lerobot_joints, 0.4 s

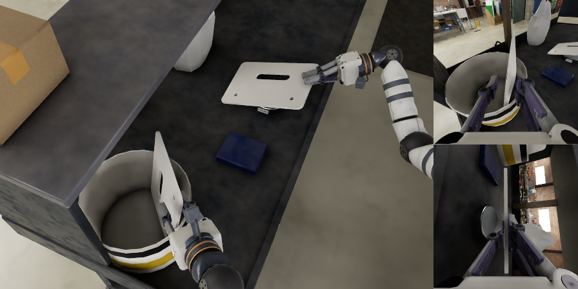R joints 56 41 -137 70 81 92 -143, 508 -515 113, 82 50 -27, 32 0 95, 6. L joints 138 39 76 92 79 27 23, 641 57 224, 70 -57 -44, -66 -74 -9, 30. Torso joints 323. Camera 419 351 962, 23 -52 -82, -91 -41 1
{"right_j1.pos": 56.3, "right_j2.pos": 40.9, "right_j3.pos": -136.7, "right_j4.pos": 69.6, "right_j5.pos": 80.6, "right_j6.pos": 92.5, "right_j7.pos": -143.4, "right_grip.pos": 5, "left_j1.pos": 138.0, "left_j2.pos": 38.8, "left_j3.pos": 76.3, "left_j4.pos": 92.3, "left_j5.pos": 79.0, "left_j6.pos": 26.7, "left_j7.pos": 22.8, "left_grip.pos": 25, "t1.pos": 322.8}

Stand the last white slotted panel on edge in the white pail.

{"right_j1.pos": 55.1, "right_j2.pos": 38.6, "right_j3.pos": -136.7, "right_j4.pos": 80.2, "right_j5.pos": 82.3, "right_j6.pos": 94.1, "right_j7.pos": -135.8, "right_grip.pos": 0, "left_j1.pos": 144.0, "left_j2.pos": 48.6, "left_j3.pos": 76.5, "left_j4.pos": 107.3, "left_j5.pos": 74.7, "left_j6.pos": 30.6, "left_j7.pos": 25.3, "left_grip.pos": 25, "t1.pos": 323.0}
